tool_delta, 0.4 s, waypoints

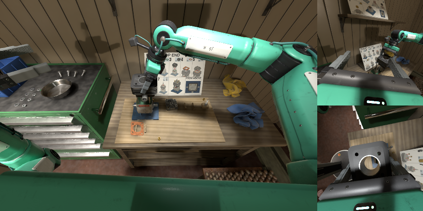R -62 333 406, -40 91 -1, -2 1 100, 100. L -335 160 298, 64 7 76, 76 10 -65, 110. Base. Head 2 50. Camera 640, 0 77 64, 100 0 0

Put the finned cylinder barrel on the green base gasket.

R514557515499500500490 L500500500500500500500
